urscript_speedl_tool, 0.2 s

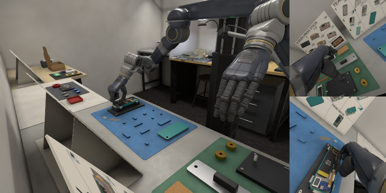R -152 357 789, 0 100 -1, -77 -1 -63, 0, tips 17 39 103, 20 52 103, 6 44 67, -10 41 60, -21 40 54. L 209 194 387, 0 100 0, 77 0 63, 96, tips 15 12 123, 21 -106 124, 4 -106 125, -13 -107 122, -28 -104 102. Base. Camera 386, -2 38 93, 100 5 0

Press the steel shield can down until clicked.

speedl(in_tool([0.001, 0.005, -0.049, 0.00, 0.00, 0.00]), a=5) # right
rq_move(255) # right
set_thumb([0.000, 0.000, 0.000]) # right
set_index([0.000, 0.000, 0.000]) # right
set_middle([0.000, 0.000, 0.007]) # right
set_ring([-0.001, 0.001, 0.005]) # right
set_little([0.000, 0.000, 0.000]) # right
speedl(in_tool([0.000, -0.002, 0.001, 0.00, 0.00, 0.00]), a=5) # left
rq_move(0) # left
set_thumb([0.000, 0.000, 0.000]) # left
set_index([0.000, 0.000, 0.000]) # left
set_middle([0.000, 0.000, 0.000]) # left
set_ring([0.000, 0.000, 0.000]) # left
set_little([0.000, 0.000, 0.000]) # left
set_base([0.000, 0.000, 0.00])
